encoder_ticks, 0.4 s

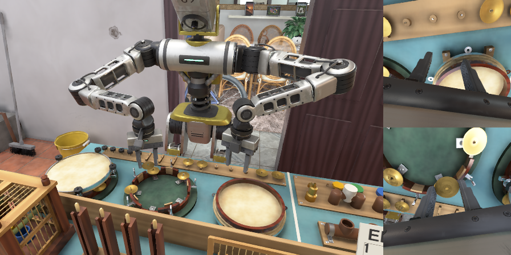R joints 68 33 -81 109 -108 92 -134, 389 -95 888, -1 1 -100, 46 -89 -1, 43. L joints 95 57 -116 130 -103 71 54, 321 207 888, 0 0 -100, 34 94 0, 54. Torso joints 433. Base. Camera 998 214 1398, -85 -21 -48, -25 97 0
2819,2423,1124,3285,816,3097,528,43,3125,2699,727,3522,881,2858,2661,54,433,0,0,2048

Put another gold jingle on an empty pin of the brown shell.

2837,2406,1136,3093,825,3065,431,33,3148,2987,688,3588,844,2884,2320,54,433,0,0,2048
